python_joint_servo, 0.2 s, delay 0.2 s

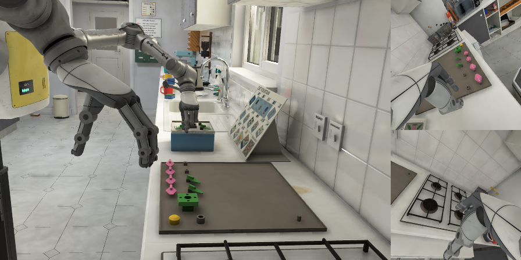R joints 66 108 -70 101 -88 48 -155, 548 -526 302, 0 0 -100, 98 -18 0, 104, tips 9 -10 133, 25 112 135, 6 113 135, -11 113 131. L joints 75 79 -89 110 119 -36 -41, 585 285 136, -2 -4 -100, -34 94 -3, 11, tips 15 -31 134, 17 -70 135, 7 -47 80, -11 -44 71. Torso joints 849. Base. Camera 711 -1043 479, -6 97 -25, 100 7 3
right.servo_j([1.150, 1.891, -1.219, 1.763, -1.539, 0.846, -2.706])
right.gripper.move(0.104)
right.move_thumb(0.009, -0.010, 0.133)
right.move_index(0.025, 0.112, 0.135)
right.move_middle(0.006, 0.113, 0.135)
right.move_ring(-0.011, 0.113, 0.131)
left.servo_j([1.309, 1.371, -1.546, 1.927, 2.075, -0.627, -0.718])
left.gripper.move(0.011)
left.move_thumb(0.015, -0.031, 0.134)
left.move_index(0.017, -0.070, 0.135)
left.move_middle(0.007, -0.047, 0.080)
left.move_ring(-0.011, -0.044, 0.071)
torso.move(0.849)
base.move(0.000, 0.000, 0.000)

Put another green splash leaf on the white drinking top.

right.servo_j([1.148, 1.892, -1.220, 1.764, -1.538, 0.842, -2.706])
right.move_middle(0.007, 0.113, 0.135)
left.servo_j([1.320, 1.012, -1.456, 1.703, 2.146, -0.897, -1.053])
left.gripper.move(0.012)
left.move_thumb(0.016, -0.031, 0.134)
torso.move(0.850)
